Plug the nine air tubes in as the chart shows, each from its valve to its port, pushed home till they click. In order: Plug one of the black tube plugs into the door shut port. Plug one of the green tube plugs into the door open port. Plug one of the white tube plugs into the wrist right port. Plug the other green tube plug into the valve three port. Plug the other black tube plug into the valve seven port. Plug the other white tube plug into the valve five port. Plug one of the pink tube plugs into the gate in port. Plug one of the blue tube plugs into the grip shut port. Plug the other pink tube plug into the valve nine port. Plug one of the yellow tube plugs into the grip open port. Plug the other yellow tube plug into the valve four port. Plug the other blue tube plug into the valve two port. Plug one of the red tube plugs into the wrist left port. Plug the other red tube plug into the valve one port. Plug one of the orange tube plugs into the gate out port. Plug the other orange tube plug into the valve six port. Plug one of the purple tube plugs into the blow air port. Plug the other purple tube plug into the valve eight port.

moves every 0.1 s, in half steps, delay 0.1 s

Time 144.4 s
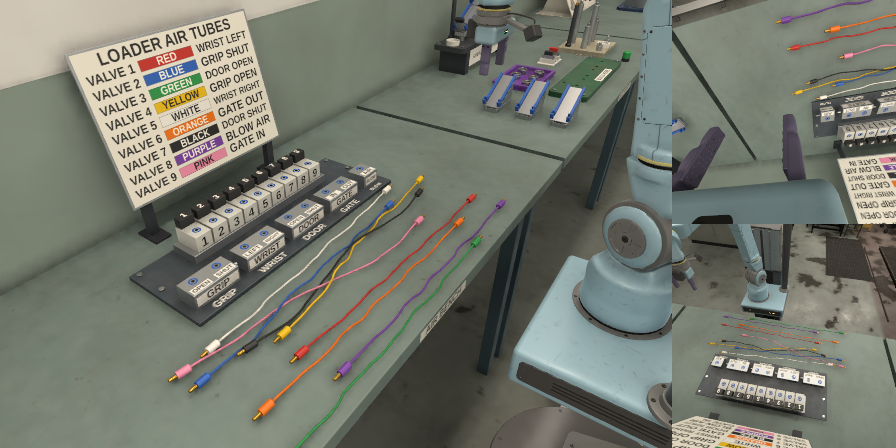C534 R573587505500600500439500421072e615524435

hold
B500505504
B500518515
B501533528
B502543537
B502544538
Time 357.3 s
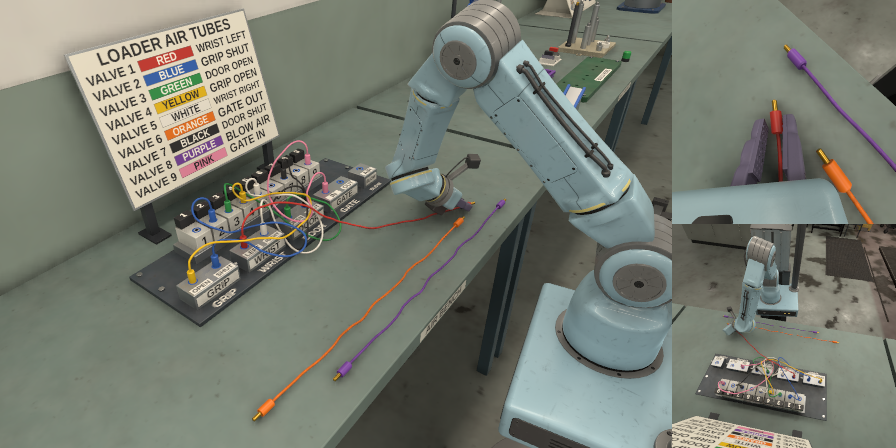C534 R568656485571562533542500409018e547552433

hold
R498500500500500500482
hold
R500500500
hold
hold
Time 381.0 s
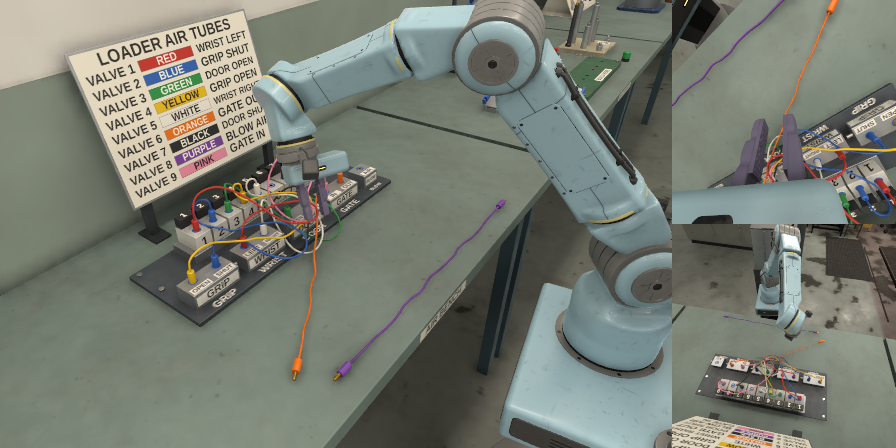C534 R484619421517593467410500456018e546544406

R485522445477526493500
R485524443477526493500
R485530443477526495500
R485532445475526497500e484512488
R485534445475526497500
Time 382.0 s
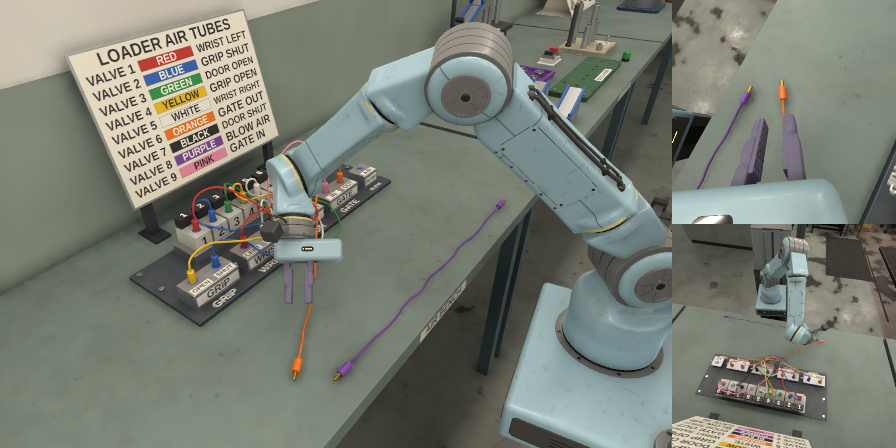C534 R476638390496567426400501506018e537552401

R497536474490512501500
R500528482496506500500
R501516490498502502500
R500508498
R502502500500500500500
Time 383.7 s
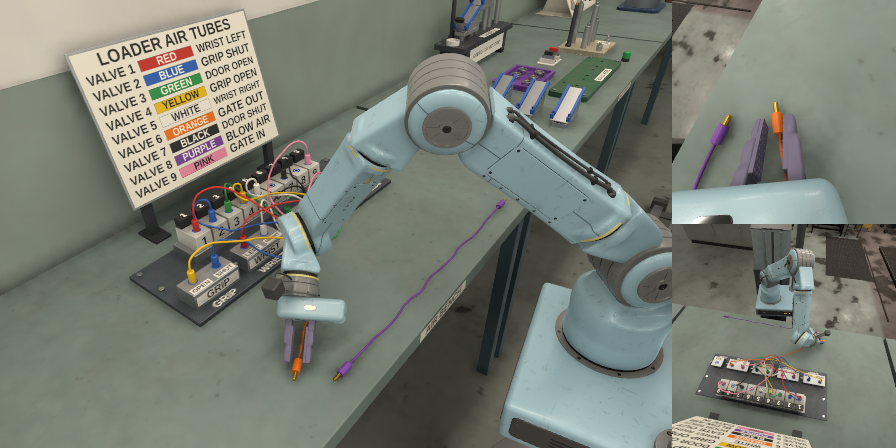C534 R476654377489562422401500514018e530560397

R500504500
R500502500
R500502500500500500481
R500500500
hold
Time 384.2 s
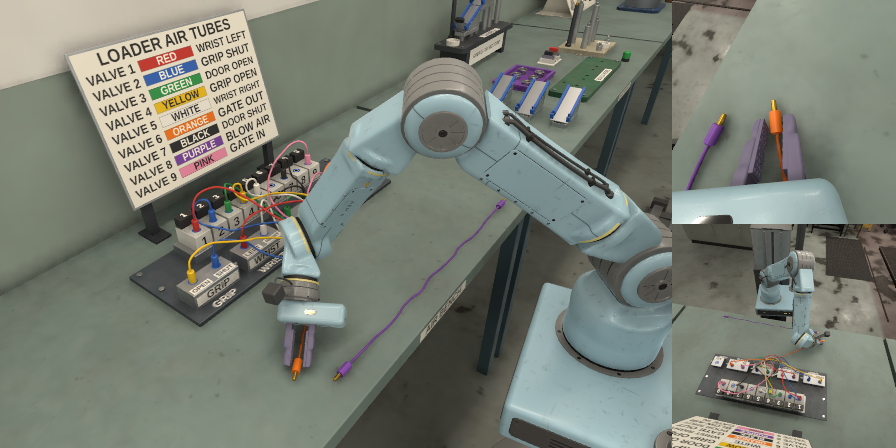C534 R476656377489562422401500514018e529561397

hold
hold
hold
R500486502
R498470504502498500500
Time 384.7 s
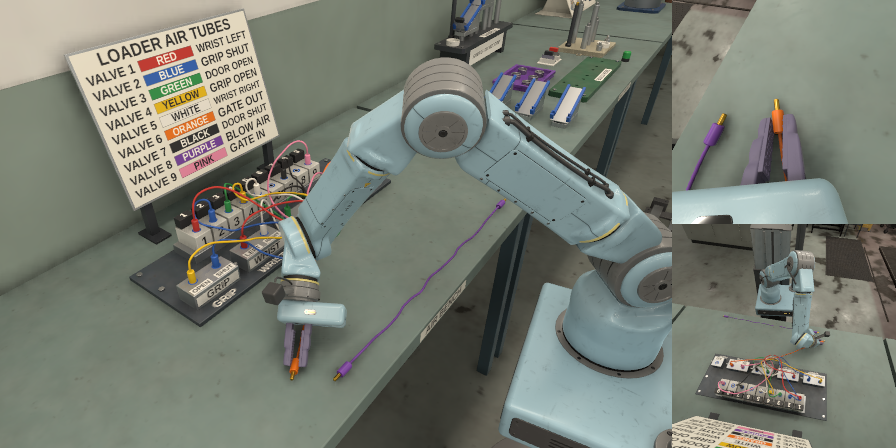C534 R476656377489562422401500514011e529561397

R497450512510494499500
R496436519516492498500
R498422531522488497500e536462484
R497414541528484497500
R494412549532482498500
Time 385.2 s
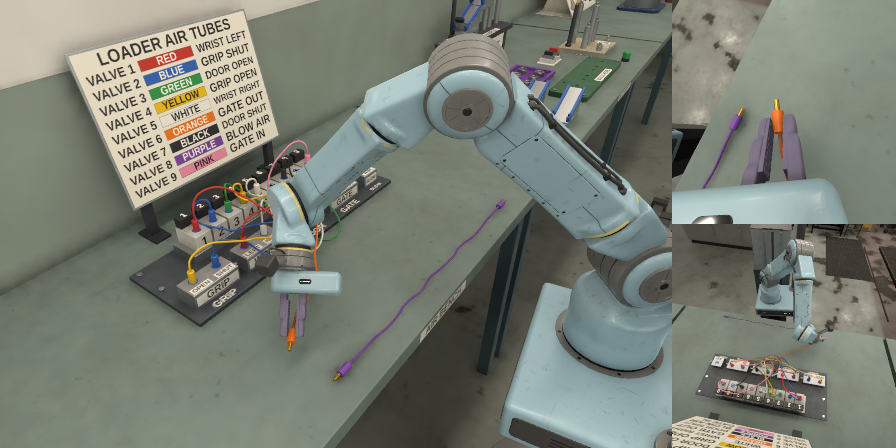C534 R475641382494570429400500508011e536553395

R493416557532482500500
R491428561532482500500
R492436567532482500500
R491446572532482502500
R491454576533482504500
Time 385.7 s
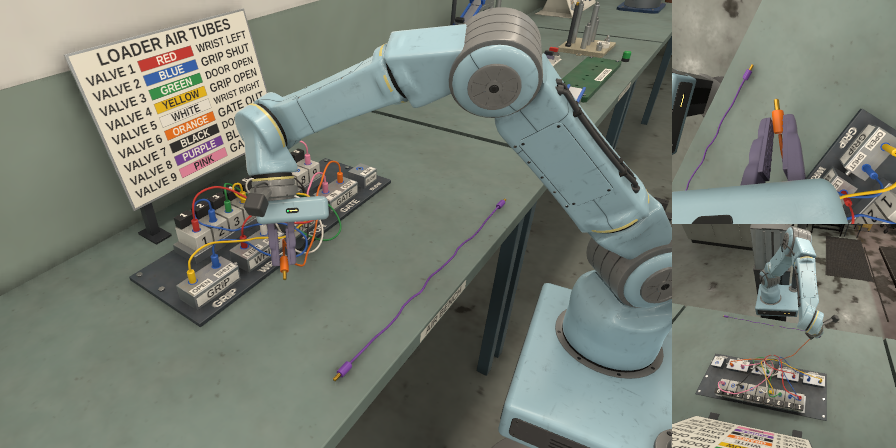C534 R473619398505589454400500490011e543546395

R491464580533482506500
R490472584533482506500
R490480584531482506500
R490484584531482508500
R490488584531482510500
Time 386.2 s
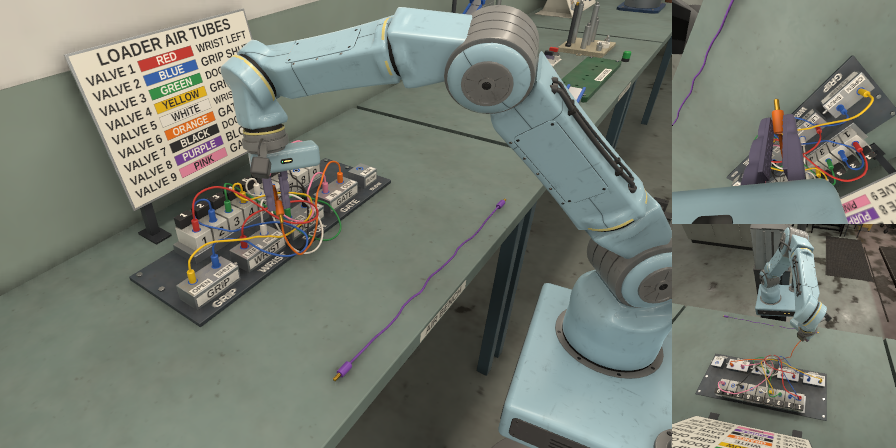C534 R470609420505599484404501473011e543547399

R488492588532482512500
R490496588532484512500e498502502
R490498588532482512500
R488502588530482515500
R487506594530484515500
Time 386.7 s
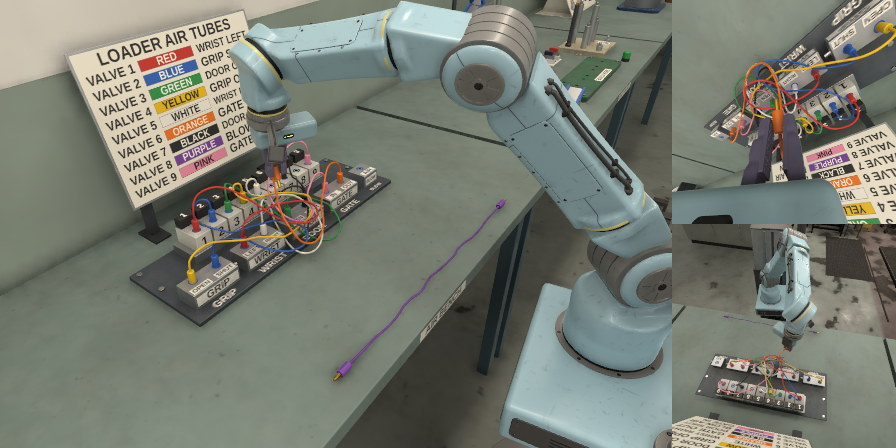C534 R467607444495599513410501457011e542547401

R487510592530482516500
R485516592528482519500
R483524597526482519500
R479534595526482519500
R476550587526484519500
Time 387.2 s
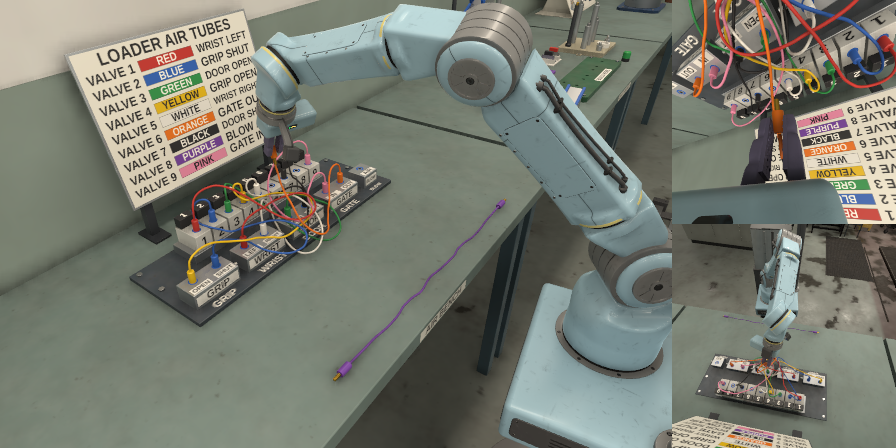C534 R463609467477591534417501444011e542548407

R477564579522486519500
R483570556514490514500
R488568536
R492556519502500502500
R495540509
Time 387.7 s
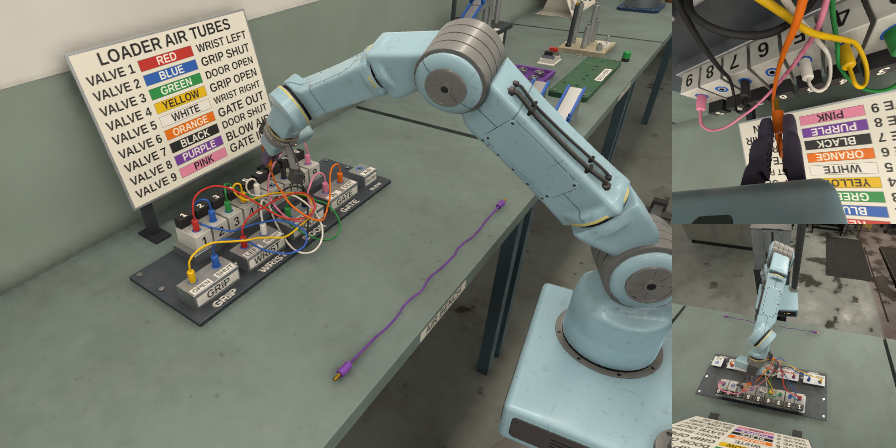C534 R457626488460579546425501434011e537555417

R500522504
R500512502
hold
hold
hold
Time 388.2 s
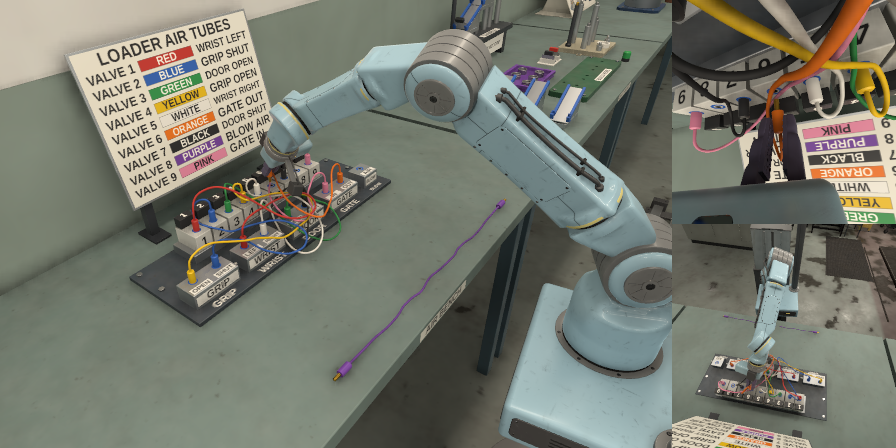C534 R457632490460579547425501434011e535558419

R508500497500500502500
R515498492500500504500
R519500490
R521504489
R519506490
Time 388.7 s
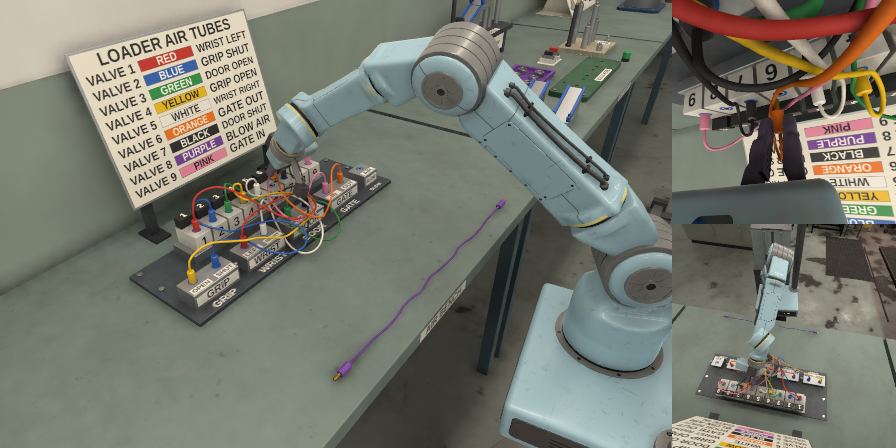C534 R459632488458578547425500434011e537555418

R513510492
R504510498
R494508503
R485504508
R479502511
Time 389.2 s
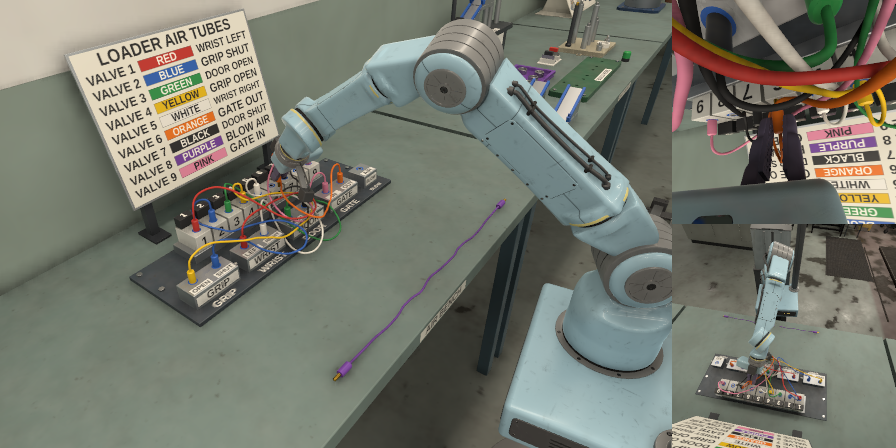C534 R461634488458578547425500434011e538554417

R481500510
R485498508
R491500505
R494502503
hold
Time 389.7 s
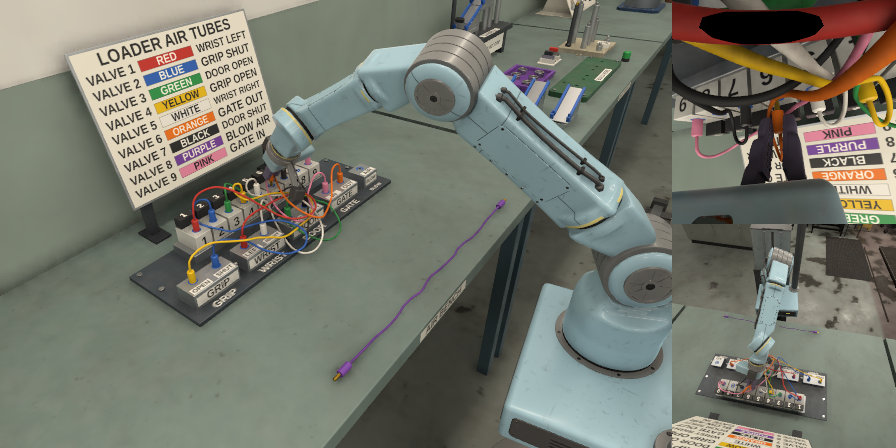C534 R457634490458578547425500434011e535558419

hold
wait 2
R500500500498498500500
R500506500
R500510500
R500508500
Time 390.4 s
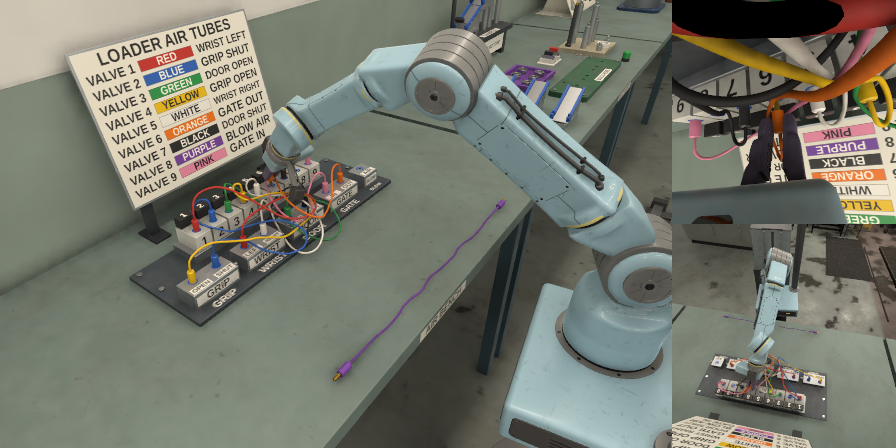C534 R457635490458578546426499433011e535558420

hold
hold
R500512500
R500522500
R498530500
R498534500
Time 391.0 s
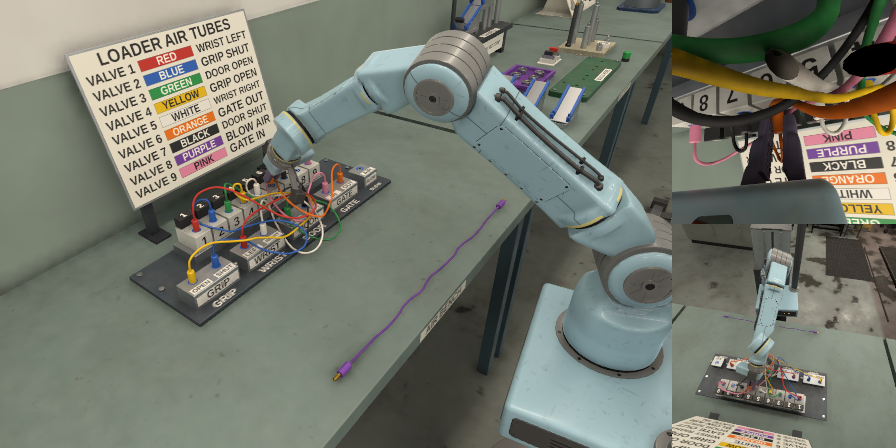C534 R457637490457578546426499433011e535559420

R498534500
hold
hold
R500514500498500498500
R500506500498500500510
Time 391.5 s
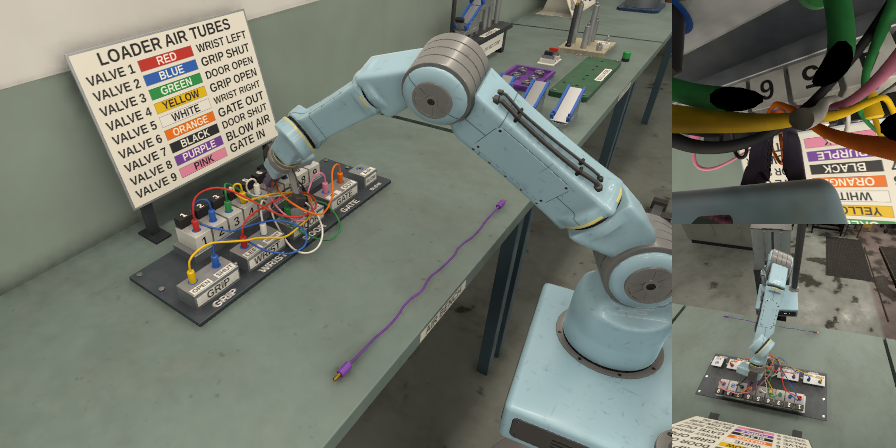C534 R457638490457577547426499433011e534559420

R500504500498500500509
hold
R500500502500500500500
R500498500
R502492496
R503480490
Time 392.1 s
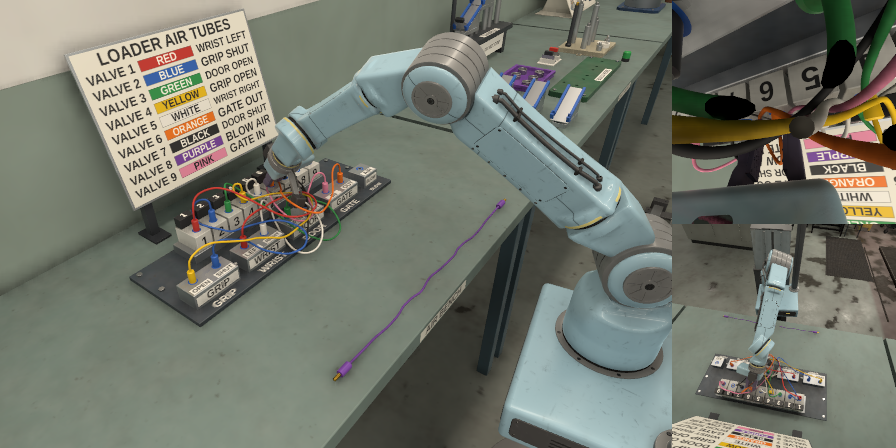C534 R457638490456577547426499433020e534559420

R508462483
R516444480
R518422484498496498500
R517410490493492495500
R538422495489486489500
